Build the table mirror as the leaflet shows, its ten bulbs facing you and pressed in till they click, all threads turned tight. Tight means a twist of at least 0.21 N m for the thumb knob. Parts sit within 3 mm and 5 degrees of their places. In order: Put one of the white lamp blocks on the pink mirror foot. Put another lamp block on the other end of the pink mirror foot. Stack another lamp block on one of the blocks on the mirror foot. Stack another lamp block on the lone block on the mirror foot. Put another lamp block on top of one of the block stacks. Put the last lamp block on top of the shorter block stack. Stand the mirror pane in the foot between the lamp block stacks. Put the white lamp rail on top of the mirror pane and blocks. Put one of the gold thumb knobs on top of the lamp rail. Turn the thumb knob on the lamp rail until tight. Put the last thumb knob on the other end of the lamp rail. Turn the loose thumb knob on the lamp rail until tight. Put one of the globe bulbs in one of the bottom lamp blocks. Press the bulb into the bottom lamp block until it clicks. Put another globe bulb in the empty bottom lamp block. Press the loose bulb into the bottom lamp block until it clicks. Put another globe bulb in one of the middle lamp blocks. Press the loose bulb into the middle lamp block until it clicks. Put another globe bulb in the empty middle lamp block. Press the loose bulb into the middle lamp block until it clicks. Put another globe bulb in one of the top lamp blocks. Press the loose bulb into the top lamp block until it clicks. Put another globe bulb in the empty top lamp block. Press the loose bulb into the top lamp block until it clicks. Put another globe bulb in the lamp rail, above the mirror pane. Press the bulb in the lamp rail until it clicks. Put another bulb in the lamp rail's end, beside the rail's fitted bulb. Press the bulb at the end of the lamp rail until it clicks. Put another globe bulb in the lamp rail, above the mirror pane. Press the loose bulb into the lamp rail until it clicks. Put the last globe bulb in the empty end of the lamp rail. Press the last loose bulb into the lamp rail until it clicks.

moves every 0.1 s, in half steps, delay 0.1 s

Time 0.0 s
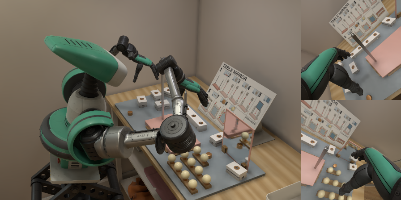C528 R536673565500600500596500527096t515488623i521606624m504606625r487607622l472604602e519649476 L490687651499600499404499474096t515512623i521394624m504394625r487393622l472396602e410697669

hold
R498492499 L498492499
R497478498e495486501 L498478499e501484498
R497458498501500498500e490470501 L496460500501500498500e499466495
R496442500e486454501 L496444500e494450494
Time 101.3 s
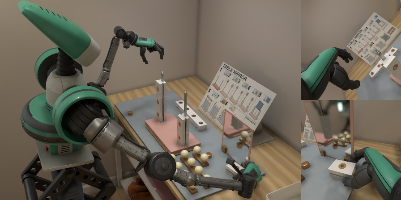C528 R590739534479572567580473554048t516514625i524579626m506575625r490540566l479539560e504685481 L501664661531594515406532494064t515493624i524414625m506413625r490460566l478461559e425698635

Rt501519497i499490499m500494498r500500497l500500498
Rt502529493i499485497m500489496l501500497
R500492500t501530493i499485498m499487496r500500497
R500478500t501530492i499484497m499486496r500500497l501501497
R500458496i498484497r500500497
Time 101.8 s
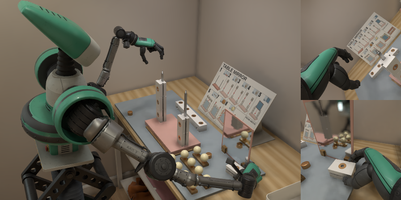C528 R590738534479572567580473554043t515517624i524576625m506574625r490540563l479539557e503686479 L501664661531594515406532494064t515493624i524414625m506413625r490460566l478461559e425698635

R495440487501498498500m500486496r500500497l500500498
R486424469499496493500t504530492r500500497l500500498
R470418446497492488500e466492407
R453412449494486480500r500501497l500501498
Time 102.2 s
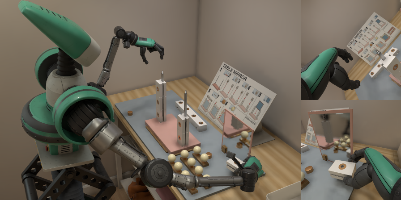C528 R589728532480572566578472555043t514517624i524576625m506574625r490540560l479540554e500687471 L501664661531594515406532494064t515493624i524414625m506413625r490460566l478461559e425698635

R440404483491476467500
R433400526489468457500
R432404554487464452500r499501499l500501499
R435412569486464449500
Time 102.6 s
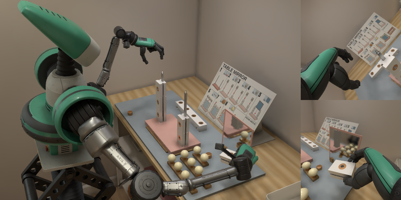C528 R577708528489581557559459570043t515517624i524576625m507574625r490541557l479541552e492682452 L501664661531594515406532494064t515493624i524414625m506413625r490460566l478461559e425698635

R438414575488466450500e503480484
R437416577488466450500t504530492r500502499e510478494
R437418577487466452500e516482503
R437418578487466452500e522484515
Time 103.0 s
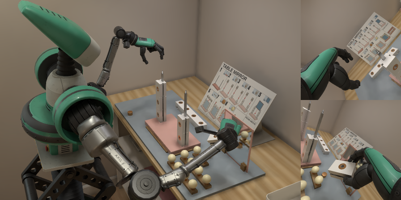C528 R565691543506587548525452584043t515517624i524576625m507574625r490543556l478541551e493678450 L501664661531594515406532494064t515493624i524414625m506413625r490460566l478461559e425697635

R439420577487466452500e529486523
R439418577488466450500
R438422575487466452500
R437420577487468452500
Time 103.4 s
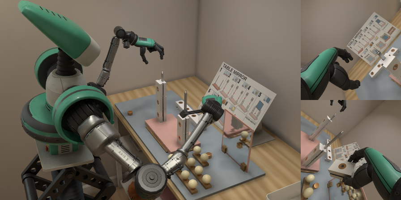C528 R554677556523587543493457590043t516517624i523576625m507574625r490543556l478541551e498676453 L501664661531594515406532494064t515493624i524414625m506413625r490460566l478461559e425698635

R437420577487468452500
R437420577488466450500
R438422575487466452500
R439428573487466452500
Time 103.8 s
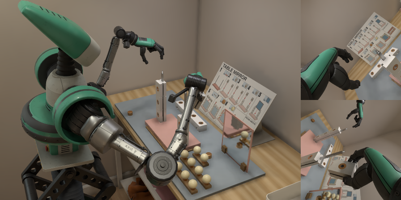C528 R541659573544578543457476587043t516517624i524576625m507574625r490543556l478541551e508670468 L501664661531594515406532494064t515493624i524414625m506413625r490460566l478461559e425698635

R442438572487468452500
R453464557489474462500
R471498533494486480500
R489518508499494493500
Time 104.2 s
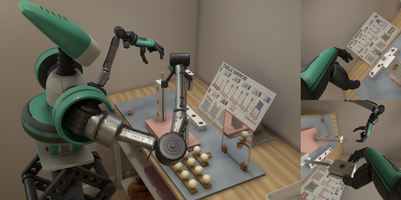C528 R531649586557567547437499578043t516517624i524576625m507574625r490543556l478541551e514665480 L501664661531594515406532494064t515493624i524414625m506413625r490460566l478461559e425698635

hold
hold
R500498500
hold
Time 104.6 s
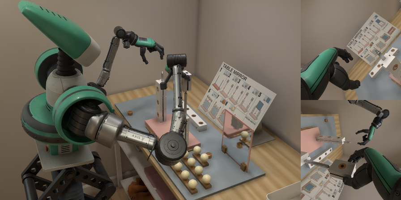C528 R531652586558566548436500577043t516517624i524576625m507574625r490543556l478541551e513666479 L501664661531594515406532494064t515493624i524414625m506413625r490460566l478461559e425698635

hold
hold
R500500500500502500500
R499504502499502502500
